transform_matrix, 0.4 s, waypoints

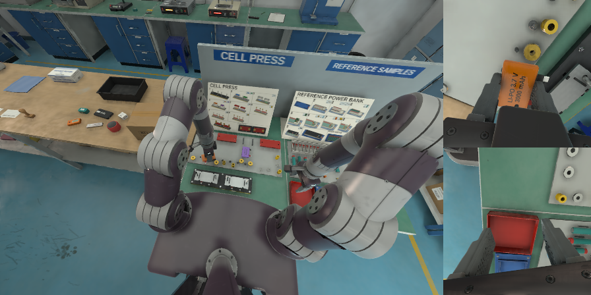R 280 -286 990, 0 0 -100, 97 26 0, 67. L 392 148 897, -4 -1 -100, -92 -39 4, 45. Base. Camera 10 11 1637, 52 9 -85, 16 -99 0
right matrix: -0.259 0.966 0.004 0.280 0.966 0.259 -0.004 -0.286 -0.005 0.003 -1.000 0.990; gripper: 0.067
left matrix: 0.385 -0.922 -0.035 0.392 -0.923 -0.385 -0.008 0.148 -0.006 0.036 -0.999 0.897; gripper: 0.045
base: 0.000 0.000 0.000

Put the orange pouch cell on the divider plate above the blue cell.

right matrix: -0.259 0.966 0.005 0.280 0.966 0.259 -0.004 -0.286 -0.005 0.003 -1.000 0.991
left matrix: -0.003 -0.998 -0.065 0.307 -1.000 0.002 0.016 0.141 -0.016 0.065 -0.998 0.884; gripper: 0.041
